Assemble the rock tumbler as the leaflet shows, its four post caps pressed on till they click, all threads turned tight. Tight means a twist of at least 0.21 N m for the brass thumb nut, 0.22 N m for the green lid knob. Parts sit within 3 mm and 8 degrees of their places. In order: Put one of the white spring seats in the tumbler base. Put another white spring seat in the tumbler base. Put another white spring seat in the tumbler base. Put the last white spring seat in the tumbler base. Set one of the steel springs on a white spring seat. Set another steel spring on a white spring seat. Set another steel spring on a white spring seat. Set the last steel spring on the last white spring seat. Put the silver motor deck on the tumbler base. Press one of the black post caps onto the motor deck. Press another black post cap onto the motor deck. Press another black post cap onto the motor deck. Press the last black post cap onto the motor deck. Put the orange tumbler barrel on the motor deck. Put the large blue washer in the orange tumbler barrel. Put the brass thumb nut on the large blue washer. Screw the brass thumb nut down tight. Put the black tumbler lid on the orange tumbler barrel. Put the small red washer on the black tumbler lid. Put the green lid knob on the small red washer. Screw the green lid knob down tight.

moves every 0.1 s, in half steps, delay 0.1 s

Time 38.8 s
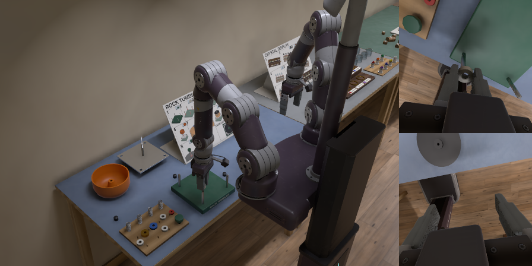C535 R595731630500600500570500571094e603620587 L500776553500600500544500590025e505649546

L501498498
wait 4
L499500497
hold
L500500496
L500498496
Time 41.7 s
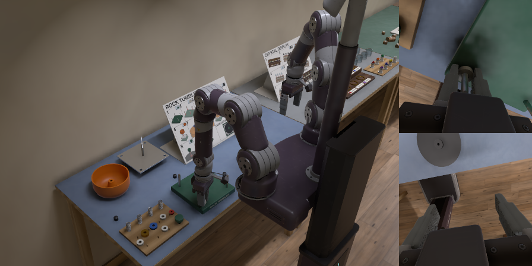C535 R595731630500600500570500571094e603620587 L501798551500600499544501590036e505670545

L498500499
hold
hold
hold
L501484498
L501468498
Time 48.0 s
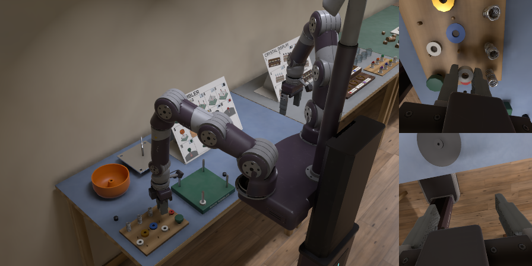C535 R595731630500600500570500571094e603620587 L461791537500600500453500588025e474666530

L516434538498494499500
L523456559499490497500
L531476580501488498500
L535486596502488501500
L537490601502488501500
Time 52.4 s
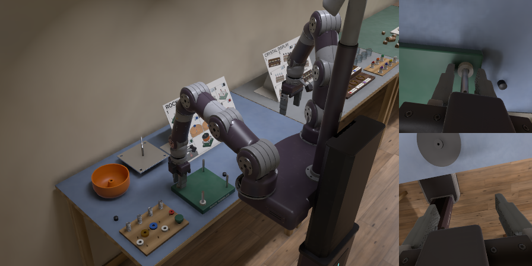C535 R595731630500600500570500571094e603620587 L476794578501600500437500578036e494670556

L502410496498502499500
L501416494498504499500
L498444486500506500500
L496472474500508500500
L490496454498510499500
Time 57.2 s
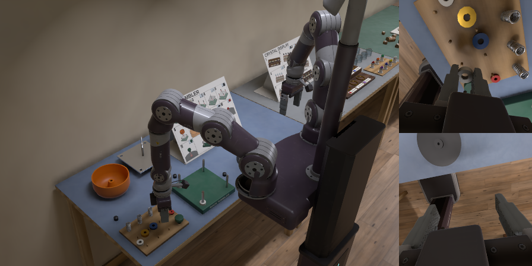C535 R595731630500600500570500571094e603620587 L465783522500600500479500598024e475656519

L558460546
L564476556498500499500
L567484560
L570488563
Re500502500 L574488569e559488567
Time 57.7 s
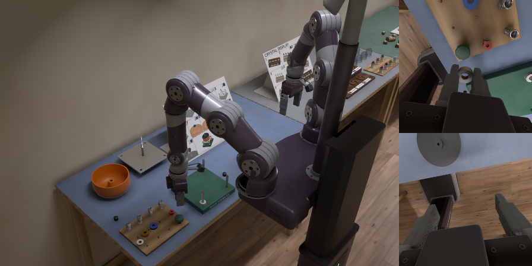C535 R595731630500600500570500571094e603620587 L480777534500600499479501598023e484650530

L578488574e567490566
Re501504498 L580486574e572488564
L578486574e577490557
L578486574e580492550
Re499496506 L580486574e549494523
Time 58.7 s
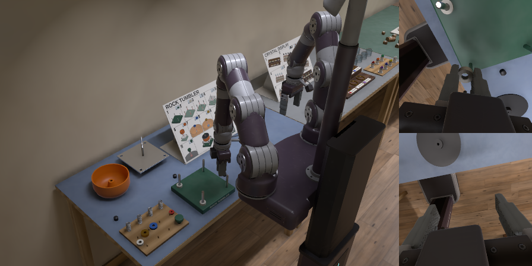C535 R596731630500600500570500571094e603621586 L522772573500600499479501598023e526647557

L533514528e526518521
L516522514
L505520503
hold
hold
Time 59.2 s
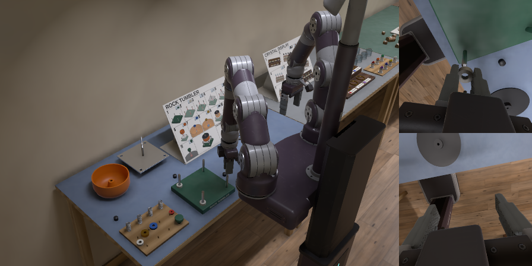C535 R595731630500600500570500571094e603621586 L527776577501600500479501598023e530651561

hold
hold
hold
L500500496
hold
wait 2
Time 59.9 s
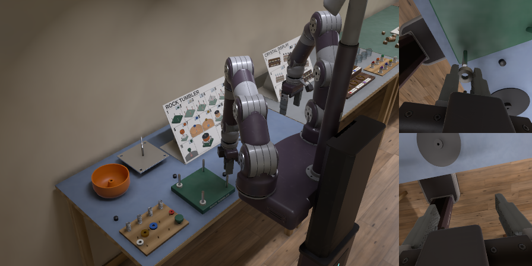C535 R595731630500600500570500571094e603621586 L527777577501600500479501598023e530651561

L497506497
L496514494
L496518494
L498518495
L500514496
L501510498
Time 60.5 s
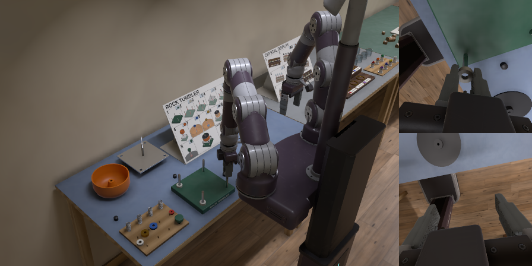C535 R595731630500600500570500571094e603621586 L526781576501600499479501598023e529655563

L501506498
hold
hold
hold
L501506498
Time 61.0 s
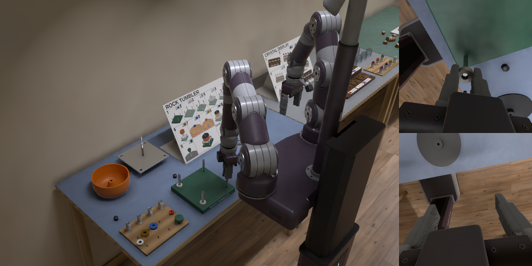C535 R595731630500600500570500571094e603621586 L526782576500600500479501598023e529655564

L501518498
L501538498
L503552499
L503554499
Re500498500 L503546499e500548504
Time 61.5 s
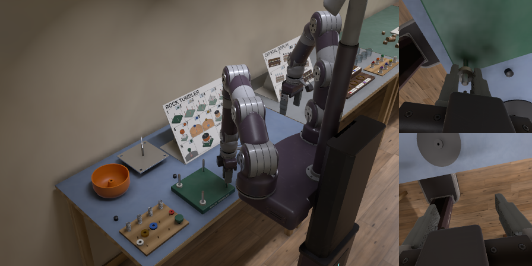C535 R595731630500600500570500571094e603621586 L526791576500600499479501598024e528665568

Re500498500 L502532501e500534496
L500518500501500498512
L500508500
hold
hold
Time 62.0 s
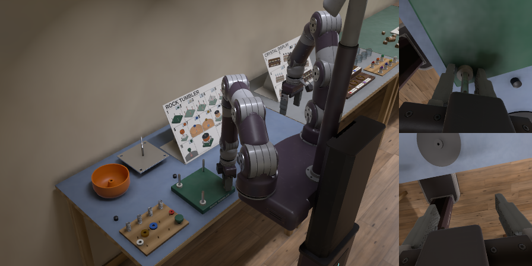C535 R596731630500600500570500571094e603620586 L526798576501600499479501598035e528671567

hold
hold
L502486496
Re500500500 L502468496e501470503
Re500502500 L500442496e501444498
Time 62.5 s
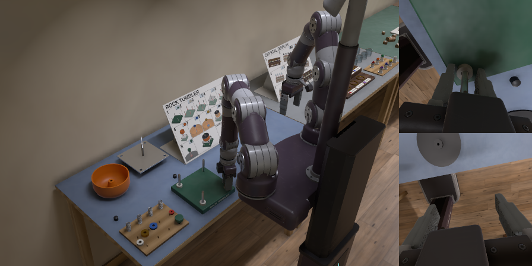C535 R595731630500600500570500571094e603620586 L527795577501600500479501598035e528668567

Re500502500 L498422495499502502500e502426486
L498414495499506502500
L498418495500510500500
L493440492500512500500
L485464484500514500500
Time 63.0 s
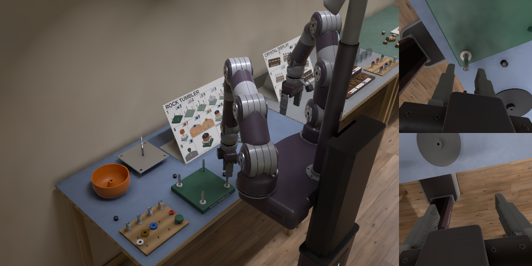C535 R595731630500600500570500571094e603621586 L526776576500600500484500599035e529652561

L475486478500514500500
L464496468500516500500
L446502451500522500500
L431504435500528500500
L421504428500530500500
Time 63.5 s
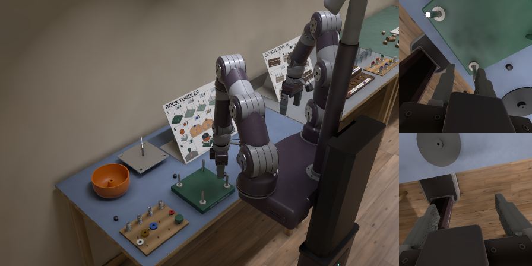C535 R595731630500600500570500571094e603621586 L516774568500600500501500600035e522647556

Re499500502 L416504424500532500500e424504450
Re500498500 L414506423500532500500e425506437
Re500498500 L413504425500532500500e431506429
Re499496502 L413500427500532500500e437506422
Re499496502 L414500428500532500500e443506423
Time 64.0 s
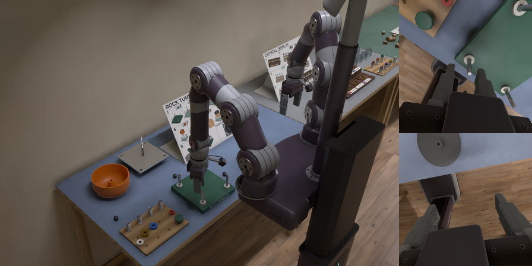C535 R595731630500600500570500571094e603620586 L492776546500600500532500595035e499649540

L413500427500532500500e440508424
Re499498502 L413502427500532500500e447508425
L412502424500532500500
L412504422500532500500
L414504423499532502500
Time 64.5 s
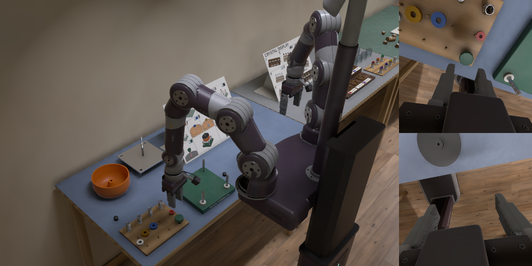C535 R595731630500600500570500571094e603620587 L472777529501600501556499583035e487651524

L416504424499532502500
L420504426497530501500
L425502433497528501500
L441502446498526504500
L457502460498524504500
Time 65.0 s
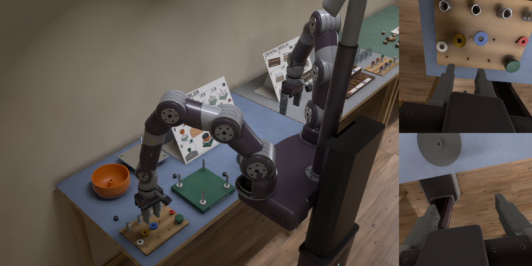C535 R595731630500600500570500571094e603620587 L450779510501600501578499563035e476656506

L470506471499518502500
L477512478499516502500
L479530479499518502500
L479548479499518502500
L484548486500516500500
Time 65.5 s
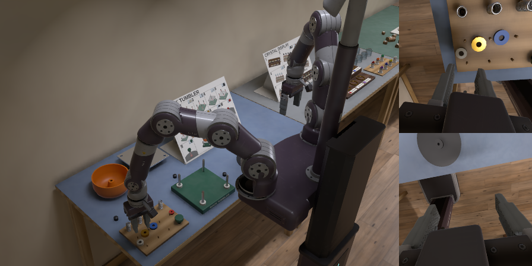C535 R595731630500600500570500571094e603620587 L443785504501600500588499548035e471664501

L494534495500512500500
L501516498499506502500
hold
hold
hold
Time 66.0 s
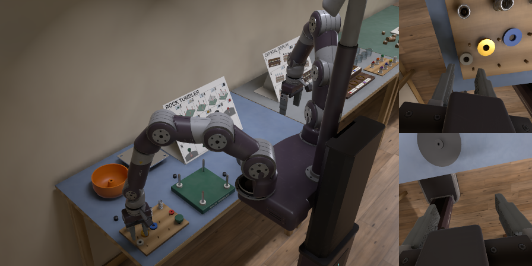C535 R595731630500600500570500571094e603620587 L442790503500600500590500543035e470668501

hold
hold
L502498501
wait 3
L502506501500504500500
L501516503500508500500
L498530504500512500500
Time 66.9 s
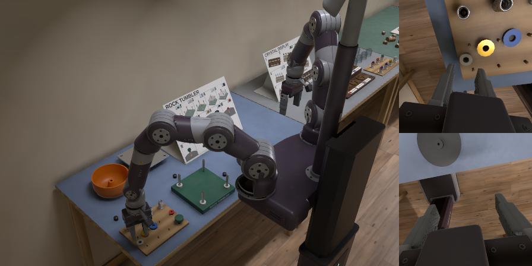C535 R595731630500600500570500571094e603620587 L442791504500600500591500542035e469670501

L500542504500514500500
L498540504500510500500
L501534503500506500500
L502524501
L503516499
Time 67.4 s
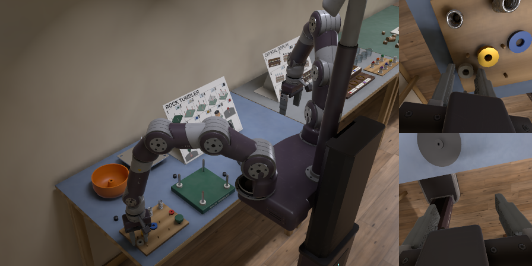C535 R595731630500600500570500571094e603620587 L441801505501600500594499534035e467678502

hold
hold
L500498500501500503483
hold
L503498499500500500500
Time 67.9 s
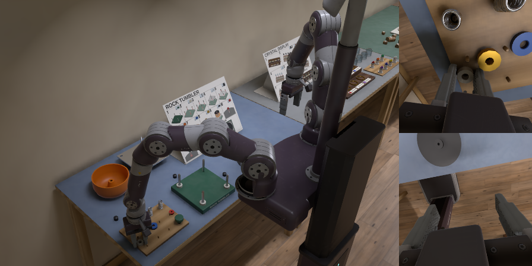C535 R595731630500600500570500571094e603620587 L442803505501600500594499533024e467680502

hold
L500498500500500500494
hold
hold
L503498499
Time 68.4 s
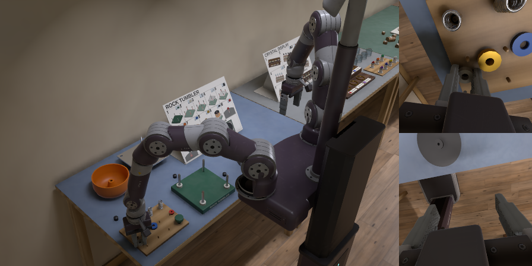C535 R595731630500600500570500571094e603620587 L441803505501600500594499534024e467680502

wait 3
L503486499
L503472499
L504456502500498500500
L509448509500496500500
L520456529500494500500
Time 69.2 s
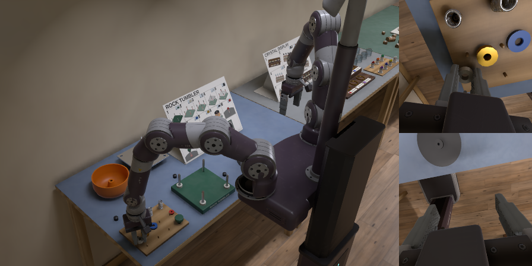C535 R595731630500600500570500571094e603620587 L442798505500600500594500534024e468675502

L532470550500494500500
L544480571501492498500
L554480584501492498500
L557478590500492500500
L559478591500492500500
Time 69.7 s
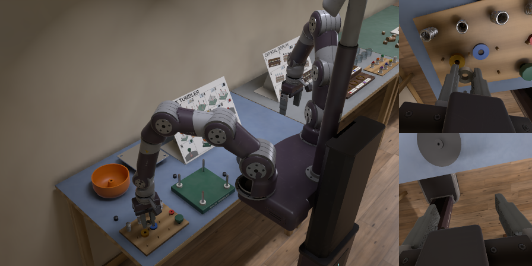C535 R595731630500600500570500571094e603620587 L452789522500600499591500541024e475665517

L559480591501492498500
L560480594503492499500
L558478593503492499500
L558478593501492498500
L558478593501492498500
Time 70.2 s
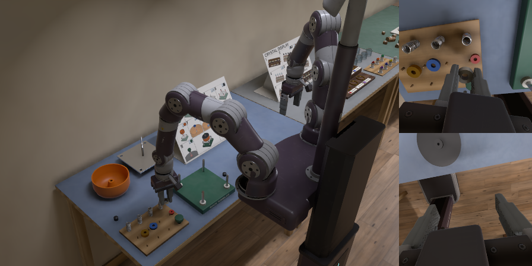C535 R595731630500600500570500571094e603620587 L467784546500600499588501548024e487660535

L558480593503492499500
L559478591503492499500
L558478593503492499500
L558478593501492498500
L557478592501492498500
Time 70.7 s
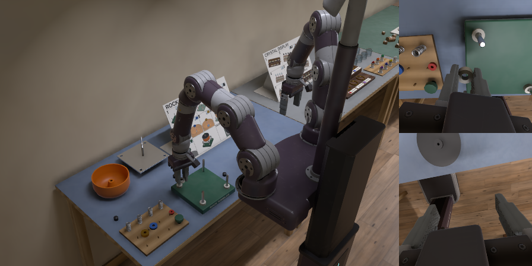C535 R595731630500600500570500571094e603620587 L482779570500600499584500554024e502657549

L557478590501492498500
L556480589502492501500
L553480586502492501500
L549482580501492498500
L541492563501492498500
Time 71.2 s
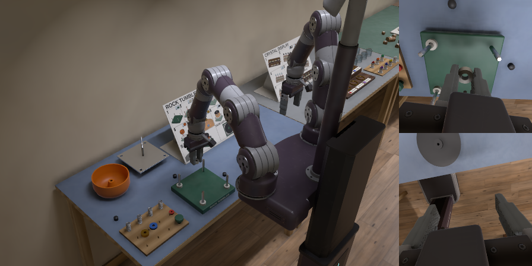C535 R595731630500600500570500571094e603620587 L495774592499600499580501560024e512658557

L528504544503492499500
L515514525503494499500
L507520510503494499500
L502516501
hold
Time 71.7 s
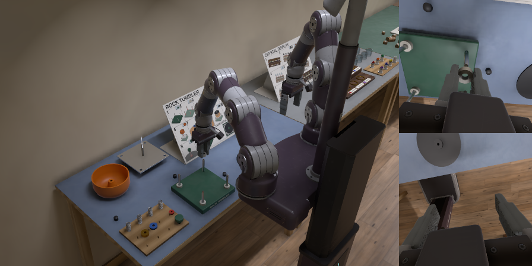C535 R595731630500600500570500571094e603620587 L502776603501600500576500565024e516664562

L500498496500500500500
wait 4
L499498497
hold
hold
L501508498
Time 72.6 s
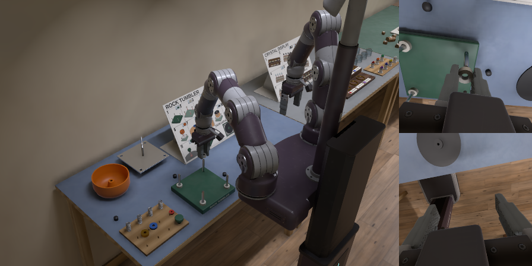C535 R595731630500600500570500571094e603620587 L501776602501600500576500565024e516664562

L501516498
L503520499
L502520501
L501518498
L499512497
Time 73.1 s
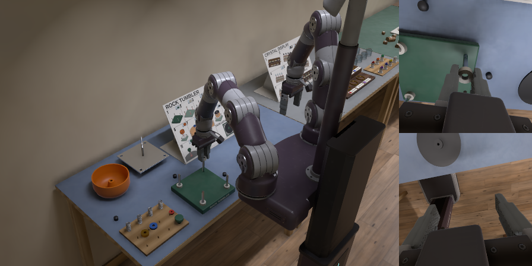C535 R595731630500600500570500571094e603620587 L502782603501600500576500565024e516668564

L499506497
hold
hold
hold
L501506498
L501518498
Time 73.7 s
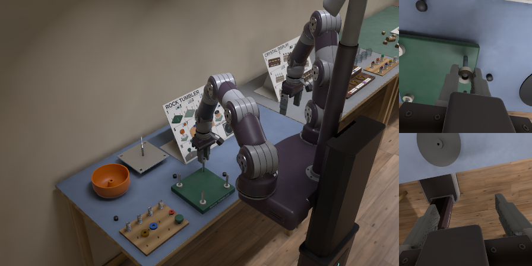C535 R595731630500600500570500571094e603620587 L502783603501600500576500565024e516669564

L501536498
L499550497
L499554497
L499548497
L501534498
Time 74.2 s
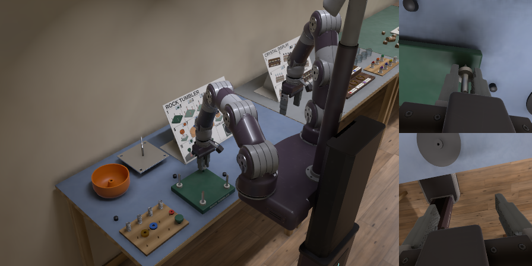C535 R595731630500600500570500571094e603620587 L502794603501600499576500565024e515677566

L501520498502500501512
L502508496
L501500498500500500500
hold
L499498497
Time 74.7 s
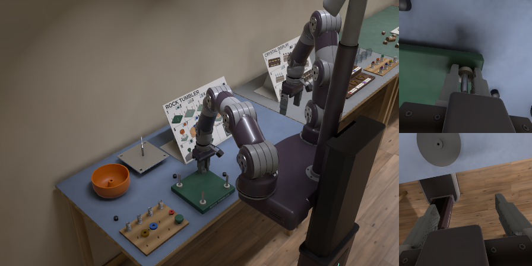C535 R595731630500600500570500571094e603620587 L502798603500600499576500565023e515682567

hold
hold
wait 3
L501484498
L501466498
L501438498
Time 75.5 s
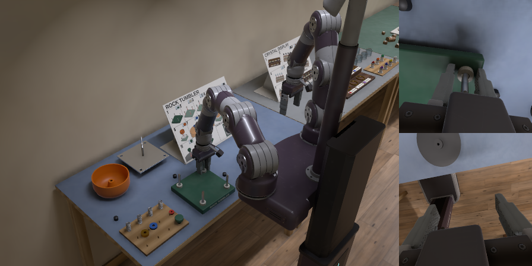C535 R595731630500600500570500571094e603620587 L502797603500600500576500565036e515681567

L500416496
L500408496
L497418492
L487444481
L472470465498500499493
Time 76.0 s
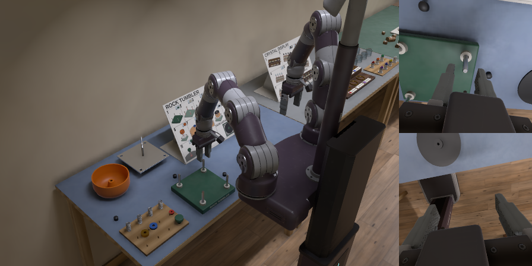C535 R596731630500600500570500571094e603620587 L502778602500600500576500565036e516665563

L453490443
L437500427500500500500
L429504415
L425506408
L426506411
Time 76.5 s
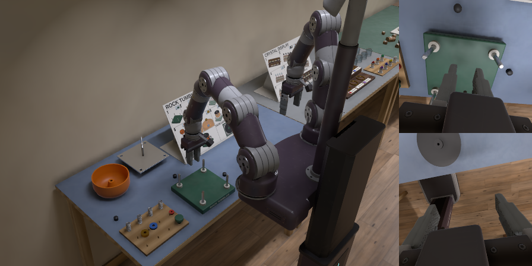C535 R595731630500600500570500571094e603620587 L487775585501600500576499565029e505658552

L425506410
L425504410
L425506410
L427510414
L432516418
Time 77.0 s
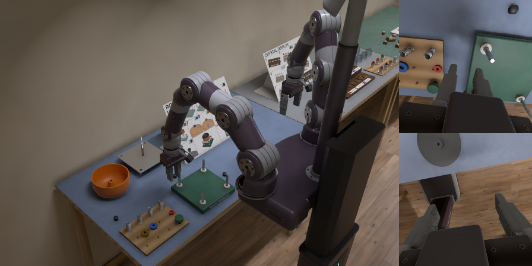C535 R595731630500600500570500571094e603620587 L467777562501600500576499565029e490658538

L448536436
L464552459
L481550478
L493536492
L501518498
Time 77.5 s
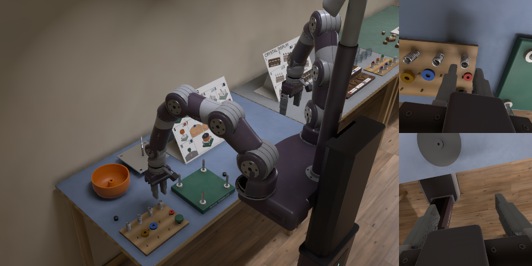C535 R595731630500600500570500571094e603620587 L457787550501600500576499565029e482667534

L503506499
hold
hold
L503508497
L504520495
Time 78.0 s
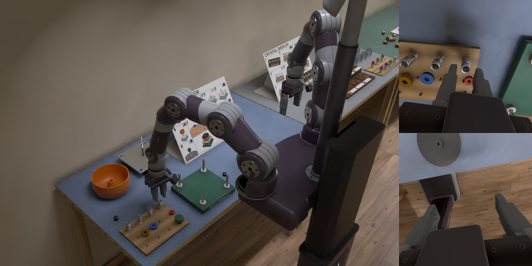C535 R595731630500600500570500571094e603620587 L457789550500600500576500565029e482668534

L504534495
L502540496
L501534498
L500520500
L503510499
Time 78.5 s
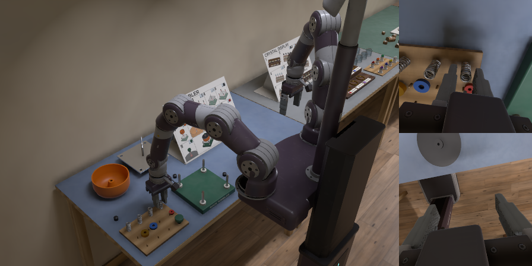C535 R595731630500600500570500571094e603620587 L457798550501600500576500565029e480676535

hold
hold
L501498498500500500481
hold
hold
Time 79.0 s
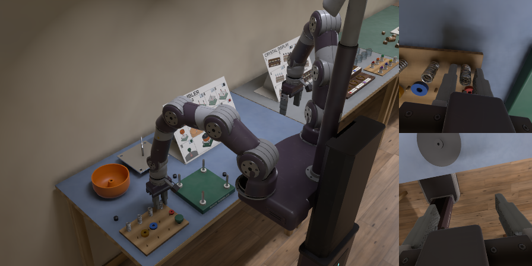C535 R595731630500600500570500571094e603620587 L457799550500600500576500565029e480676535

hold
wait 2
L501486498
L501472498
L501452498
L504436500
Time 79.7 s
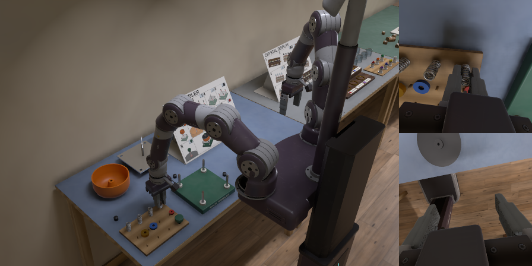C535 R595731630500600500570500571094e603620587 L457796550500600500576500565017e480674535

L509432509
Re499500502 L518438524e520448509
L530452545
L544464562
L552472573
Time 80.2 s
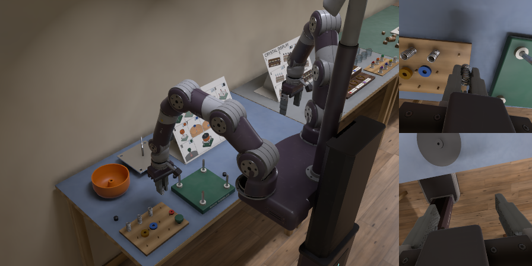C535 R595731630500600500570500571094e603620587 L461781555500600500576500565017e486660537

L554472578
L551474572
L544476562
L533484544
L519490526
